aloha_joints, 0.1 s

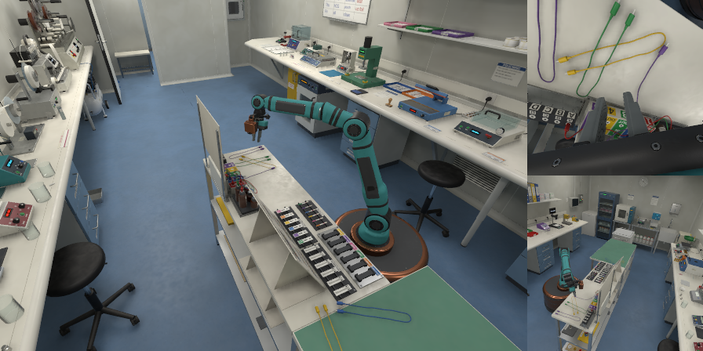R joints 47 18 73 15 88 -89, 636 -530 171, 19 17 -97, -67 74 0, 24. Camera 1104 882 981, -28 -76 -59, -94 35 -1
[0.817, 0.312, 1.279, 0.258, 1.540, -1.561, 0.21]

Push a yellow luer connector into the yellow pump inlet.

[0.778, 0.374, 1.217, 0.134, 1.582, -1.833, 0.21]
